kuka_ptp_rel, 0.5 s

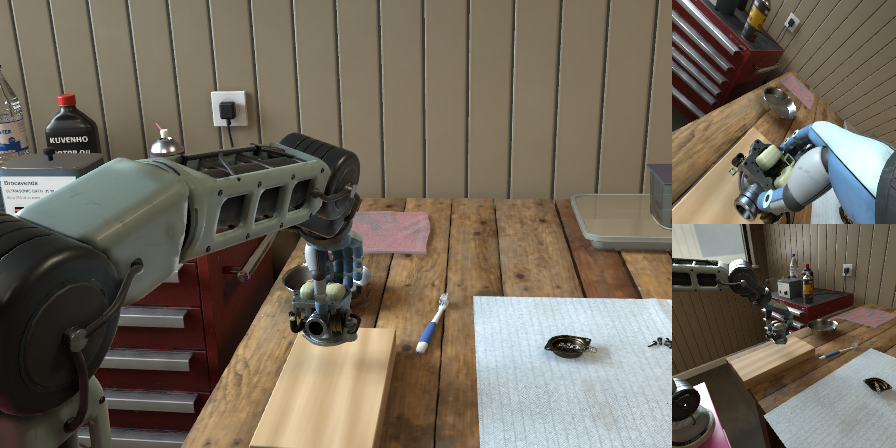R joints -17 -18 -37 114 3 46 -24, 659 -243 140, 0 -1 -100, 100 1 0, 56, tips 14 7 105, 18 74 106, 3 77 105, -10 73 102, -24 73 92. Camera -267 -422 561, 93 16 -33, 16 -99 -5

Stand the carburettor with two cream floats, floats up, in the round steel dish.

PTP_REL {A1 -3.87, A2 14.30, A3 -3.72, A4 -10.73, A5 10.43, A6 -0.64, A7 -3.70}
GRIP(41.7)
SET_thumb({thumb_x -1.4, thumb_y -0.2, thumb_z -0.7})
SET_index({index_x -0.6, index_y 1.0, index_z -0.8})
